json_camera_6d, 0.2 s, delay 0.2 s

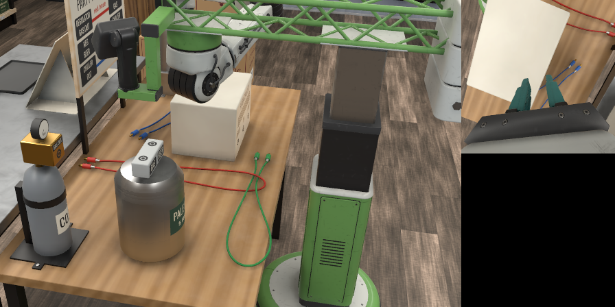R -144 -337 1967, 6 97 25, -94 14 -32, 33. Base. Camera 1016, 3 -86 -52
{"arm": {"position": [-0.144, -0.337, 1.967], "rotation": [0.346, 0.211, -0.914, -0.936, 0.144, -0.321], "gripper": 0.033}, "base": [0.000, 0.000, 0.000]}

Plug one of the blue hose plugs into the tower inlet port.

{"arm": {"position": [-0.236, -0.325, 1.938], "rotation": [0.072, 0.142, -0.987, -0.997, -0.007, -0.074], "gripper": 0.033}, "base": [0.000, 0.000, 0.000]}
